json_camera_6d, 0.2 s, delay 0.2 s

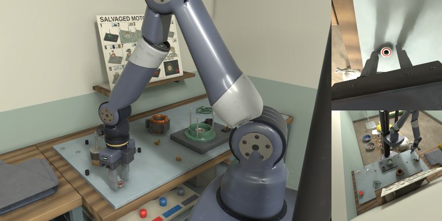R -137 211 820, 0 94 35, 48 -31 82, 42. Base. Camera 514, 0 -94 -35
{"arm": {"position": [-0.137, 0.211, 0.820], "rotation": [-0.878, -0.166, 0.448, 0.478, -0.306, 0.823], "gripper": 0.042}, "base": [0.000, 0.000, 0.000]}

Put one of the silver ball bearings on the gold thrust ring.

{"arm": {"position": [-0.137, 0.213, 0.821], "rotation": [-0.878, -0.167, 0.448, 0.478, -0.306, 0.823], "gripper": 0.002}, "base": [0.000, 0.000, 0.000]}
